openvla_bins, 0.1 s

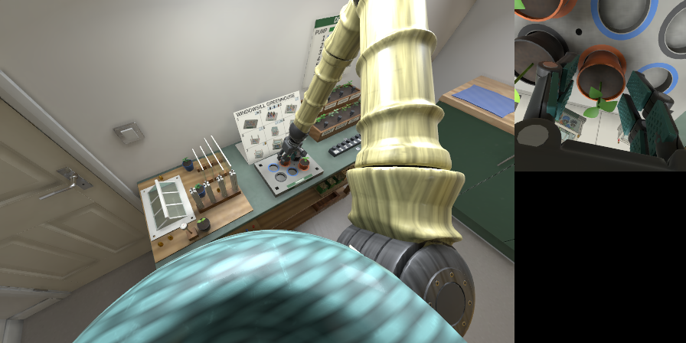R 157 -76 979, -10 44 89, -88 39 -29, 58. Base. Head -25 53. Camera 1667, 0 -60 -80

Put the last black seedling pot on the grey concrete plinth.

128 119 117 128 128 128 133 128 128 128 128 128
